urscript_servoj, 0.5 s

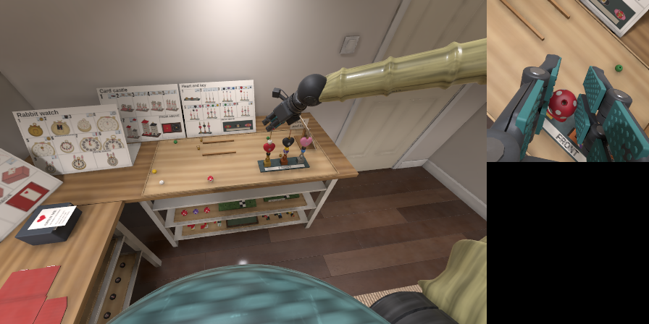R joints 143 50 36 123 88 34 39, 729 -198 257, 53 31 -79, 51 -86 0, 26. Torso joints 575. Base. Head -7 45. Camera 131 -11 651, 70 -9 -71, -12 -99 0
servoj([2.4901, 0.8731, 0.6349, 2.1399, 1.5404, 0.5916, 0.6732])
rq_move(196)
set_torso([0.575])
set_base([0.000, 0.000, 0.0000])
set_head([-0.1229, 0.7855])

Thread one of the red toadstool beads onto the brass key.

servoj([2.4778, 0.8719, 0.6274, 2.1461, 1.5057, 0.5796, 0.6999])
rq_move(209)
set_base([0.000, 0.000, 0.0005])
